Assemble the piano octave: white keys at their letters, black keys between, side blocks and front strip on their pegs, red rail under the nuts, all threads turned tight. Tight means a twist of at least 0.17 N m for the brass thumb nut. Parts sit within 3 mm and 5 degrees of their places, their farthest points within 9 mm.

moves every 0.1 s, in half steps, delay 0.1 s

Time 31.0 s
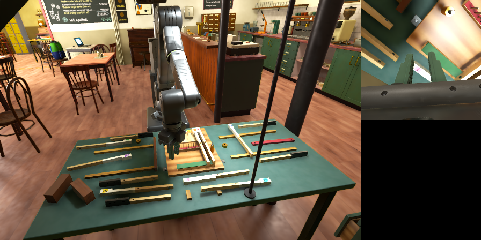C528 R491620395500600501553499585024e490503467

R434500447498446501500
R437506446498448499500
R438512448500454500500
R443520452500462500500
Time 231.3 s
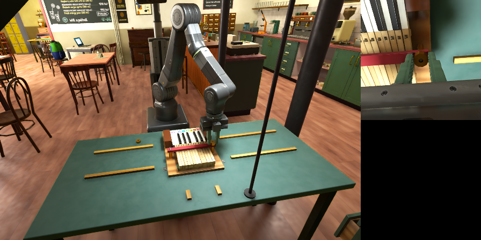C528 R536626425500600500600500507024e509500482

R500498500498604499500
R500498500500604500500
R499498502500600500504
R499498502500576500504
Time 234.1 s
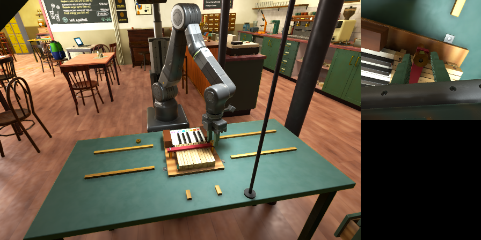C528 R536627425500600500551500414032e509500482

R475470507498496499500
R445468517500484500500
R418472524500468500506
R404484528500452500500
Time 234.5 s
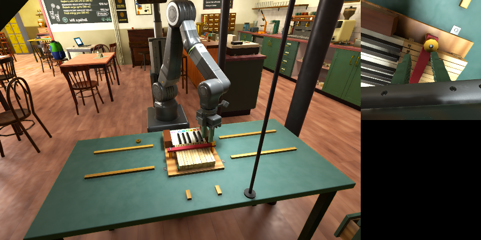C528 R527621427500600500559500419032e504497486

R402494529500438500500
R406498528502430501500
R411498526502428501500
R413500524499428502500
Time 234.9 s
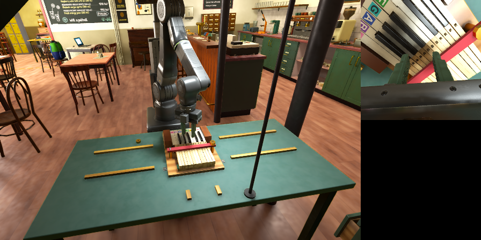C528 R506620433501600500589499455038e493493493

R413500524499426502500
R413498524500426500500
R413500524500428500500
R413500524499428502500
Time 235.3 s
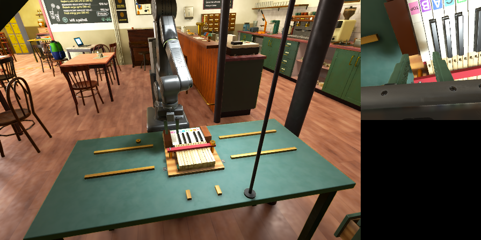C528 R487620438501600500600499508038e485491497

R413500524499426502500
R413498524499426502500
R413500524499428502500
R413502524499428502500
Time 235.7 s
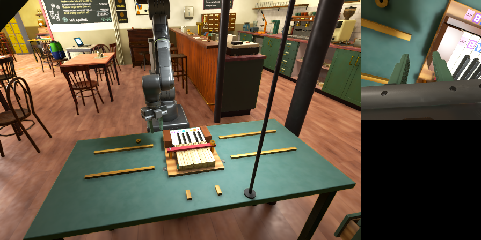C528 R469620444501600500580499560038e479490501

R412504524499428502500
R414512522499436502500
R418522522501446502500
R441536516501460502500
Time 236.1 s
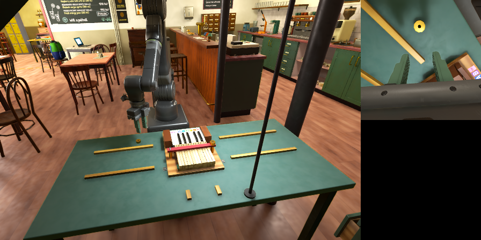C528 R450622449501600500542500591038e474490501

R467544507499474502500
R487538502499486502500
R498526501499494502500
R500514500
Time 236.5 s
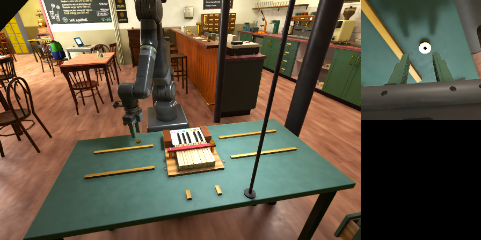C528 R443630451500600500525500597038e470492492

R500504500500498500500
hold
hold
hold
hold
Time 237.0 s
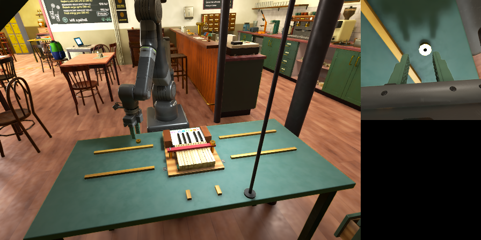C528 R443631451500600500524500597038e469493489

R502500501
R504500499
hold
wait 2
R500520506500502500500
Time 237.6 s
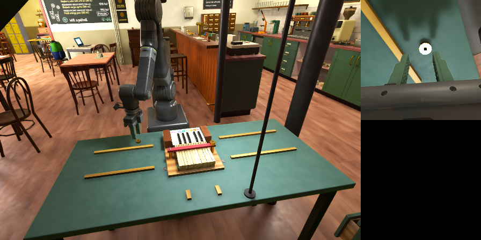C528 R443631451500600500524500597038e469493489

R502540509
R502542507
R503534505
R501524504
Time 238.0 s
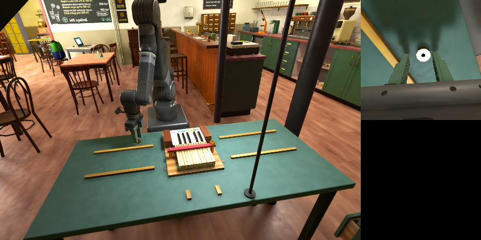C528 R444639452500600500525500597038e468495482

R501514502
R501506502
hold
R500500500
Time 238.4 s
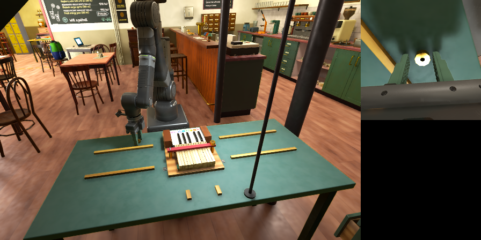C528 R444642452500600500525500597038e467497478

R500500500500502500462
hold
hold
hold
hold
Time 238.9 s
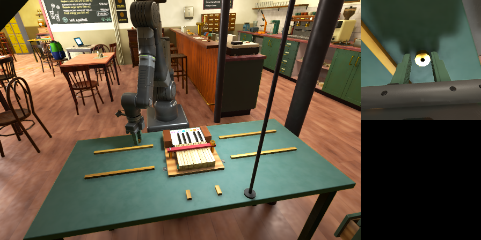C528 R444642452500600500526500597024e466497477

hold
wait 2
R502478501
R502456501499498502500
R499432502499490502500
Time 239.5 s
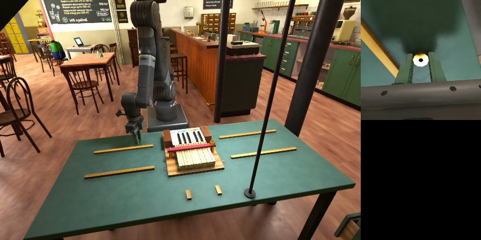C528 R444640452500600500526500597024e467496480

R500414500500480500500
R504410499501464498500
R509420497501452498500
R519436485500446500500
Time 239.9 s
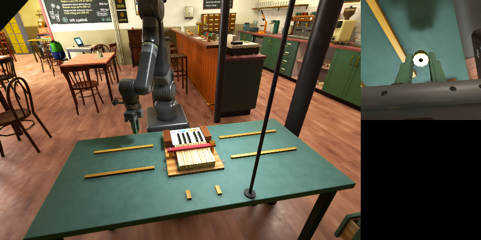C528 R444623452500600500510500599024e472490499

R531452474500444500500
R541468468502442501500
R546478464500442500500
R549486462500444500500
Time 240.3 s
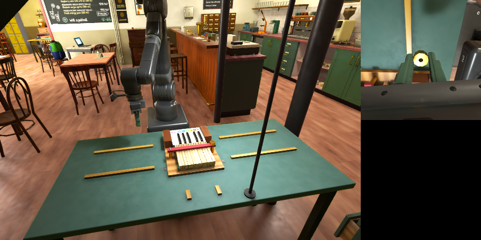C528 R450612447500600501468499595024e475489508

R549494462501444498500
R549498460501444498500
R549500460500444500500
R549498460498442499500
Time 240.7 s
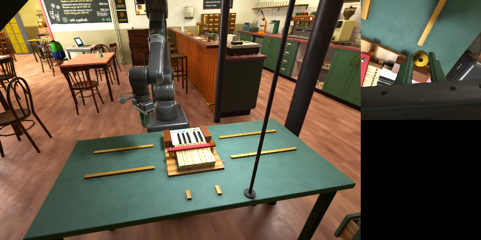C528 R461610439500600501431499572024e477489505

R549500460499442498500
R549500460501444498500
R551500461500444500500
R554502458500446500500
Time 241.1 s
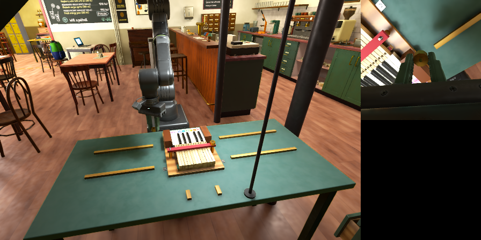C528 R472610430500600501407499536024e480490498

R557504454500450500500
R554506458499462498500
R546510466499476498500
R530514478
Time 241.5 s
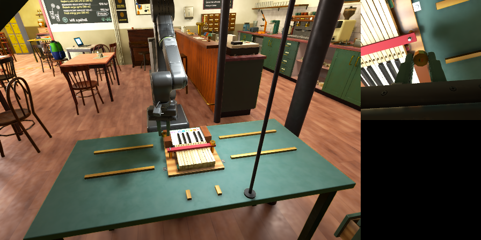C528 R484611420499600501400499500024e484493490

R516514488500498500500
R506506495
hold
hold
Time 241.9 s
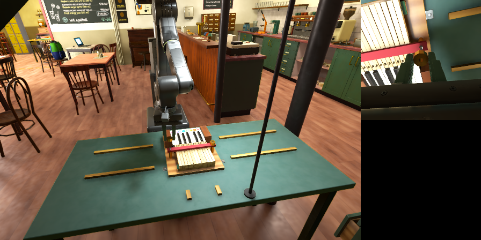C528 R488614416499600501400499495024e486494485

hold
hold
hold
R499498504
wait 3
R499500502
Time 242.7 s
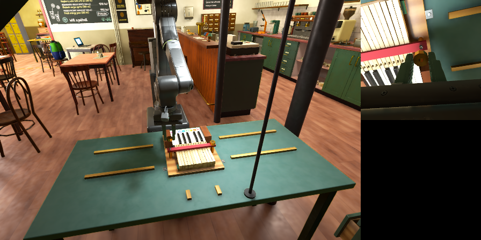C528 R488614417500600501400500495024e486494486

R499504504
R498514506
R499524504
R499532502
R500534500
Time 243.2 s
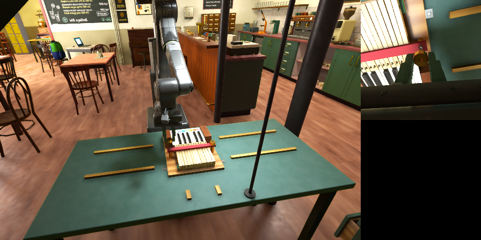C528 R488617417500600501400500495024e487495484

R500526500
R499518502
R499514502
R499512502
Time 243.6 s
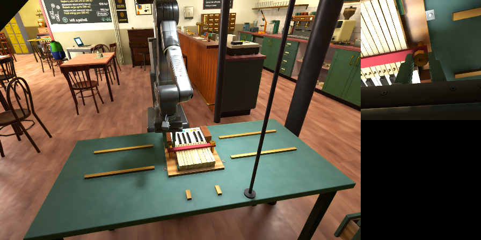C528 R488623417500600501400500495024e488497480

R499510502
R499508502
R499504502
hold
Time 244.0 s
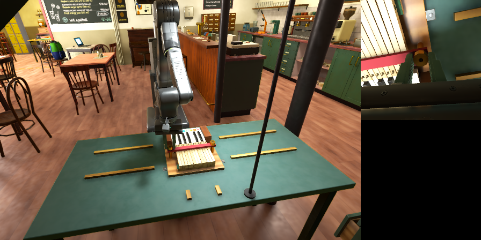C528 R488625417499600500400499495024e489497478

hold
R500504500500526500504
R500504500500556500500
R500504500498580499500
R499504502498596499500
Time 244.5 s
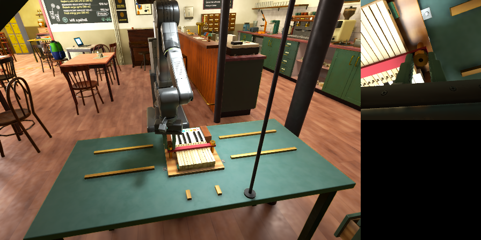C528 R488626417499600501401499515024e489497478

R498504501500602500500
R498504501500604500500
R498504501499604502500
R498504501499604502500
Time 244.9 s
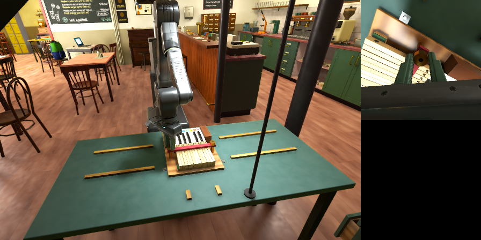C528 R488626417500600501437500578024e488497478

R498504501499604502500
R498504501499604502500
R498502501499602502500
R497502503499602502500
